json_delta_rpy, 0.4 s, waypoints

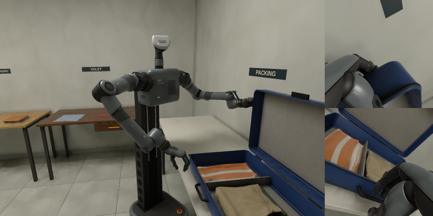R 456 -204 167, 13 10 -99, 78 60 17, 28, tips 17 25 124, 26 69 125, 6 69 125, -15 69 121. L 591 399 463, 76 -62 22, -63 -78 -3, 90, tips 17 5 124, 29 -101 125, 6 -102 125, -17 -101 121. Base. Camera 1067 -859 723, -73 64 -25, 66 75 -2

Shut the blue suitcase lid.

{"right": {"position": {"x": 0.1, "y": -0.3, "z": -0.1}, "thumb": {"thumb_x": 0.1, "thumb_y": -0.2, "thumb_z": 0.0}, "index": {"index_x": -0.2, "index_y": 0.2, "index_z": 0.0}, "middle": {"middle_x": 0.0, "middle_y": -0.1, "middle_z": 0.0}, "ring": {"ring_x": 0.4, "ring_y": 0.1, "ring_z": 0.0}}, "left": {"position": {"x": -3.4, "y": -4.8, "z": 1.2}, "rotation": {"roll": 0.4, "pitch": 0.0, "yaw": -0.2}, "grip": 0.99, "thumb": {"thumb_x": 0.0, "thumb_y": 3.4, "thumb_z": -0.9}, "index": {"index_x": 0.0, "index_y": -3.0, "index_z": -1.0}, "middle": {"middle_x": 0.0, "middle_y": -0.6, "middle_z": 0.0}, "ring": {"ring_x": 0.3, "ring_y": -1.1, "ring_z": -0.1}}, "base": {"forward": 0.1, "left": 0.0, "turn_left": 0.0}}
